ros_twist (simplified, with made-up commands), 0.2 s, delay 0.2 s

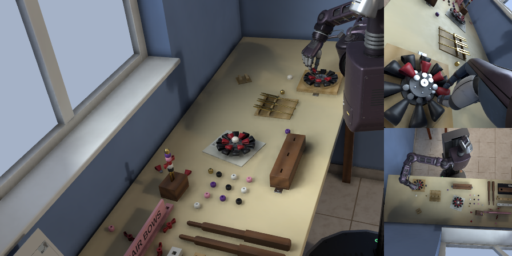R 132 -557 58, 0 0 -100, 76 65 0, 7, tips 12 25 105, 13 51 105, 5 37 60, -9 34 53, -18 33 48. Base. Camera 414 1237 1021, 12 -82 -55, -99 -5 -13

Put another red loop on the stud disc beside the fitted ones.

twist: {linear: {x: -0.003, y: 0.000, z: -0.019}, angular: {x: 0.00, y: 0.00, z: 0.00}}
gripper: {position: 0.000}
thumb: {thumb_x: 0.000, thumb_y: 0.000, thumb_z: 0.000}
index: {index_x: 0.000, index_y: 0.000, index_z: 0.000}
middle: {middle_x: 0.000, middle_y: 0.000, middle_z: 0.000}
ring: {ring_x: 0.000, ring_y: 0.000, ring_z: 0.000}
little: {little_x: 0.000, little_y: 0.000, little_z: 0.000}
cmd_vel: {linear: {x: 0.000, y: 0.000}, angular: {z: 0.00}}
